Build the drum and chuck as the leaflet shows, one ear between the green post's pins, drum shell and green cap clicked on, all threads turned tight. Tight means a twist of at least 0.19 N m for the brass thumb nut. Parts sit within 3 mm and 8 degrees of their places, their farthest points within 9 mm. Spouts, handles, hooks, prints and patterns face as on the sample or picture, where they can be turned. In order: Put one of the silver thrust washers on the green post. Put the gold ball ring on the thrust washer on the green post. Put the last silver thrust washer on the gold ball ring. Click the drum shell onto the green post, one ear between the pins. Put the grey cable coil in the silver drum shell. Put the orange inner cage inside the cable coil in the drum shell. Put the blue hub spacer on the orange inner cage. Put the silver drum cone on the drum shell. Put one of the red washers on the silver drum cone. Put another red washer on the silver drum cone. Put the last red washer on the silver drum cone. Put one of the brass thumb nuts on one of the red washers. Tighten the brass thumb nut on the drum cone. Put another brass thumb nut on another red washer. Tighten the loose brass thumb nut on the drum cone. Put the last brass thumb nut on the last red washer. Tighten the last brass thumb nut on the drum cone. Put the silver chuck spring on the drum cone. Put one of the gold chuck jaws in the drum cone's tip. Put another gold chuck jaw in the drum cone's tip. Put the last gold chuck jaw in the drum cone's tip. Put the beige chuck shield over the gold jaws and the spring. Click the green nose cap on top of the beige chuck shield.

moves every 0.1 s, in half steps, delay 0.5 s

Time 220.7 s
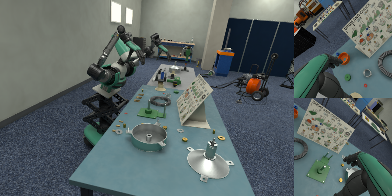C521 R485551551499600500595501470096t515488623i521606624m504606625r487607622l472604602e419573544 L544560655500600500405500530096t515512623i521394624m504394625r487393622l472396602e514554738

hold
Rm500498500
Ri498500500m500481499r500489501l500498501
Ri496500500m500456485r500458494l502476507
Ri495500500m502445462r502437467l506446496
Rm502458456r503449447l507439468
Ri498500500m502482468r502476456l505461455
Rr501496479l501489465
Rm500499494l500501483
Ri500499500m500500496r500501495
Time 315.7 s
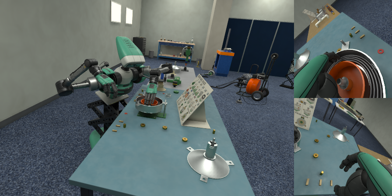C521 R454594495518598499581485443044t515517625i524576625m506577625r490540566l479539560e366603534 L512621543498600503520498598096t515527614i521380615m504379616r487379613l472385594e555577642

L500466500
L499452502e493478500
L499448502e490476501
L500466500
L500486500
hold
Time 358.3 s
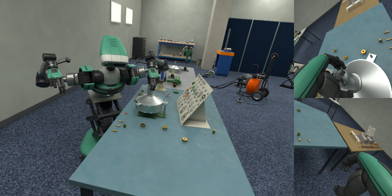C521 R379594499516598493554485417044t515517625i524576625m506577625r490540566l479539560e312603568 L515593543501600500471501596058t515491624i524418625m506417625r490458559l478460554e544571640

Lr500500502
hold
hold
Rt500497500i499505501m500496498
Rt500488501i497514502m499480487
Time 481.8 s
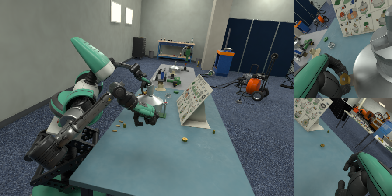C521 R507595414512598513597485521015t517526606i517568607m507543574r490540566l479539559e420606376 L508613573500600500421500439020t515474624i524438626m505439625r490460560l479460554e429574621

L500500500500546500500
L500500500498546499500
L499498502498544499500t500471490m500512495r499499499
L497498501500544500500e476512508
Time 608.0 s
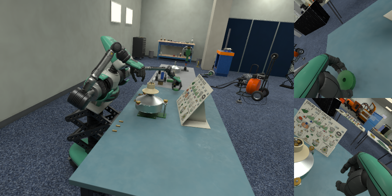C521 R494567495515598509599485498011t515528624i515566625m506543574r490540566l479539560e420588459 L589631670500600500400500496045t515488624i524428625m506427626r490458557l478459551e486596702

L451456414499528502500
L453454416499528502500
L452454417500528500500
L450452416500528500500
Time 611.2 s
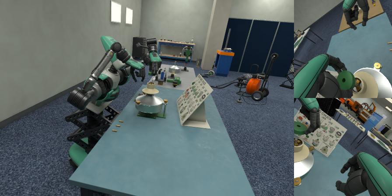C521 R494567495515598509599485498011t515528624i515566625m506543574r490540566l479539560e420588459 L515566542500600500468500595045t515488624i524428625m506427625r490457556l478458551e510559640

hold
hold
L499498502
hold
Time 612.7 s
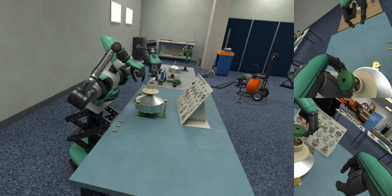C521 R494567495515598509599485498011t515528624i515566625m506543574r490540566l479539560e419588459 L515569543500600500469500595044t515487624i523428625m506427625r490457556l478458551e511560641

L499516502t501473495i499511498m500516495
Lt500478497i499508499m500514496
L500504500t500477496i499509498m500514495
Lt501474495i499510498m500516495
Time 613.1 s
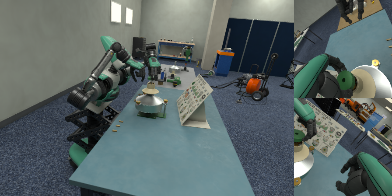C521 R494567495515598509599485498011t515528624i515566625m506543574r490540566l479539560e419588459 L515575543501600500469500595044t515487624i523428625m506427625r490457556l478458551e513563643

Lt502470494i498512497m500517494
Lt502469493
Li498512497m500518493
L497500501
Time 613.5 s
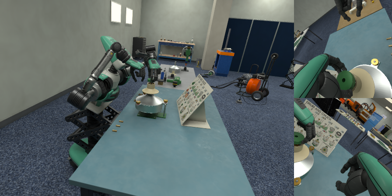C521 R494567495515598509599485498011t515528624i515566625m506543574r490540566l479539560e420588459 L515578543501600500469501595045t514488624i524428625m506427625r490457556l478458551e513563644

L497506501
L499510502
L499510502
L499506502
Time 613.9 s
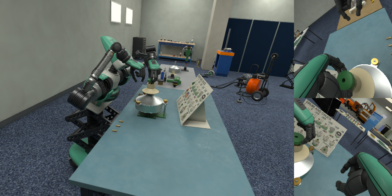C521 R494567495515598509599485498011t515528624i515566625m506543574r490540566l479539560e420588459 L515578543501600500469500595044t514487624i523428625m506427625r490457556l478458551e513564644

hold
hold
hold
L497502501t503470494
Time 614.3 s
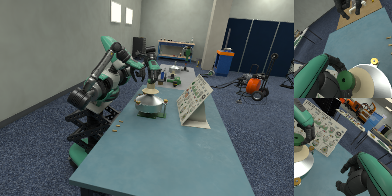C521 R494567495515598509599485498011t515528624i515566625m506543574r490540566l479539560e420588459 L515579543501600500469500595044t514487624i523428625m506427625r490457556l478458551e513564644

L497508501
L499510502
L499512502
L499516502
L499518502
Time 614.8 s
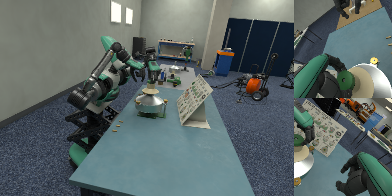C521 R494567495515598509599485498011t515528624i515566625m506543574r490540566l479539560e420588459 L515580543501600500469500595044t514487624i523428625m506427625r490457556l478458551e514565645

L497518501
hold
L499518502502500501500
Li499513497m499517496
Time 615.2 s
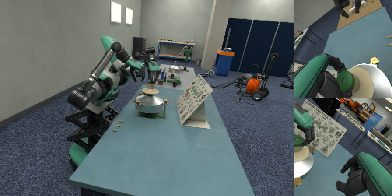C521 R494567495515598509599485498011t515528624i515566625m506543574r490540566l479539560e420588459 L515581543501600500469501595044t514487624i523428625m506427625r490457556l478458551e514565645

L499516502
L499510502
L497502501
L497496501
L497492501
L497492501
hold
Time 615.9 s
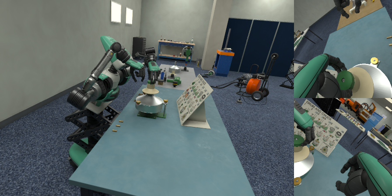C521 R494567495515598509599485498011t515528624i515566625m506543574r490540566l479539560e420588459 L515581543501600499468501595044t514487624i524428625m506427625r490457556l478458551e514566645

hold
L499494502t501484498i499507498m500509497
L499496502t499500500i500501500m500501500
Lt500501500i500499500m500499500
Lt500501500i500498500m500499500
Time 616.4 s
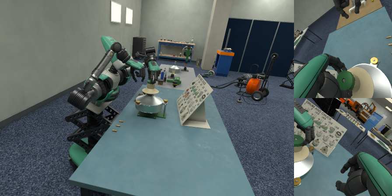C521 R494567495515598509599485498011t515528624i515566625m506543574r490540566l479539560e420588459 L515581543501600500469500595044t514487624i524428625m506427626r490457556l478458551e514565645

Lt500501500i500498500m500498500
Lt500502500i500498500m500498500
Lt501506500i500491500m500490499r500502504l500501502
Lt501505500i500490500m500490499r500501503l501502505
Lt501501500m501493499r500502507l500501504
Lr500500504
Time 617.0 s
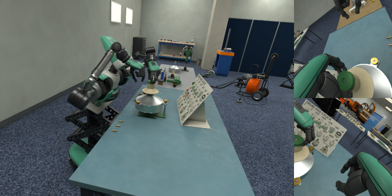C521 R494567495515598509599485498011t515528624i515566625m506543574r490540566l479539560e420588459 L515580543501600500469501595049t514489624i524426625m506425626r490457556l478458551e514565645

Lr500500504l500500502
Li499499500r500500502
Lr500500502
Lr500500502l500500502
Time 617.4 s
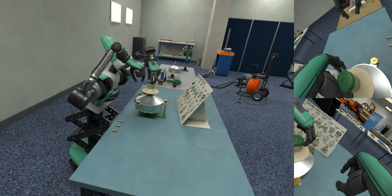C521 R494567495515598509599485498011t515528624i515566625m506543574r490540566l479539560e420588459 L515580543501600500469500595061t515494625i524418625m506416626r490458559l478460553e514565645

Lr500500502
Lr500501501
Lr500501501l501500501
hold
L500502500
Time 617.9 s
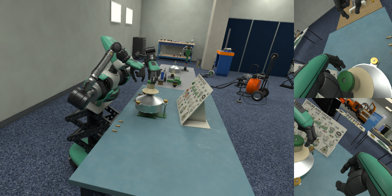C521 R494567495515598509599485498011t515528624i515566625m506543574r490540566l479539560e420588459 L515580543501600500469500595063t515492624i523415625m507414625r490459565l478460557e514565645

Ll500501501
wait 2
L500490500
L500480500
L498470499
L499466502e491482496
L499466504
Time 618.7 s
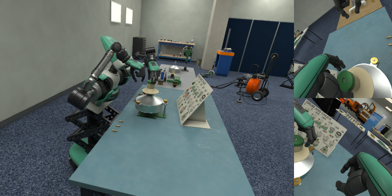C521 R494567495515598509599485498011t515528624i515566625m506543574r490540566l479539560e420588459 L515581543501600500469500595063t515492624i523415625m507414625r490460566l478461560e514565645

L500468514500498500500
L505472542498492499500
L509478573497484498500
L510486596494478498500e485504586
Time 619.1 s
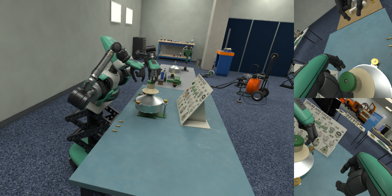C521 R494567495515598509599485498011t515528624i515566625m506543574r490540566l479539560e420588459 L515577543501600500469500595063t515492624i523415625m507414625r490460566l478461560e513564644

L512490604494474498500
L511494606494472498500
L512498604496472499500
L512498604496472499500e464522586
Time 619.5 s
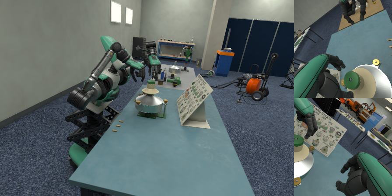C521 R494567495515598509599485498011t515528624i515566625m506543574r490540566l479539560e420588459 L515571545501600500467500595063t515492624i523415625m507414625r490460566l478461560e512561646

L512498604496472499500e457522582
L511498606496470499500e455528578
L512498604496472499500e452530571
L512498604496472499500
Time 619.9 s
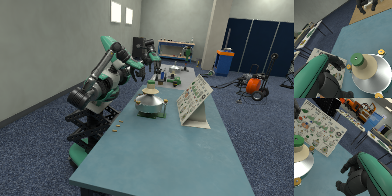C521 R494567495515598509599485498011t515528624i515566625m506543574r490540566l479539560e419588459 L518568568503600495450506586063t515492624i523415625m507414625r490460566l478461560e508564666

L512498604494472501500
L512498604494472501500
L512498604494472501500
L511498602494474501500
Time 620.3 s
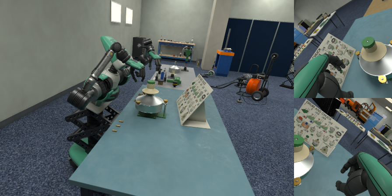C521 R494567495515598509599485498011t515528624i515566625m506543574r490540566l479539560e420588459 L521568590506599491432510573063t515492624i523415625m507414625r490460566l478461560e499570684

L511498599494476501500
L510498586497484501500
L509498569500492500500
L507498548
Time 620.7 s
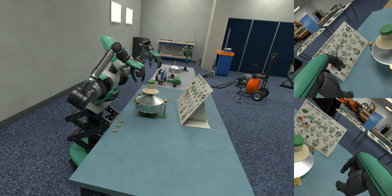C521 R494567495515598509599485498011t515528624i515566625m506543574r490540566l479539560e420588459 L524567613508599487419514557063t515492624i523415625m507414625r490460566l478461560e488578698

L503500531
L502500516
L499498504500500500500
hold
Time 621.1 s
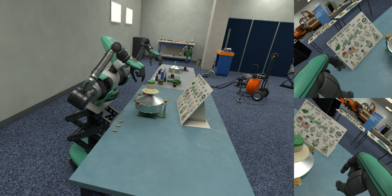C521 R494567495515598509599485498011t515528624i515566625m506543574r490540566l479539560e420588459 L527567634510598484410515542063t515492624i523415625m507414625r490460566l478461560e477586706

hold
hold
L500500500
hold
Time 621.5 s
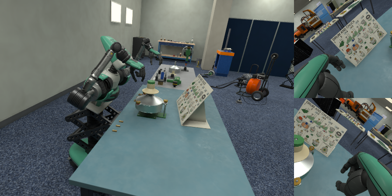C521 R494567495515598509599485498011t515528624i515566625m506543574r490540566l479539560e420588459 L528567641510598485410515540063t515492624i523415625m507414625r490460566l478461560e474588707

hold
hold
hold
hold
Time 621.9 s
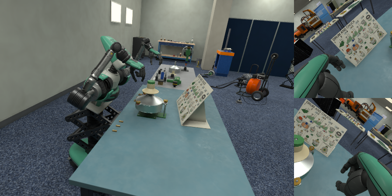C521 R494567495515598509599485498011t515528624i515566625m506543574r490540566l479539560e420588459 L528567642510598485410515540063t515492624i523415625m507414625r490460566l478461560e474588707

hold
hold
hold
hold
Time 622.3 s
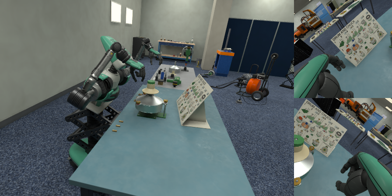C521 R494567495515598509599485498011t515528624i515566625m506543574r490540566l479539560e420588459 L528567642510598485410515540063t515492624i523415625m507414625r490460566l478461560e474588707

done
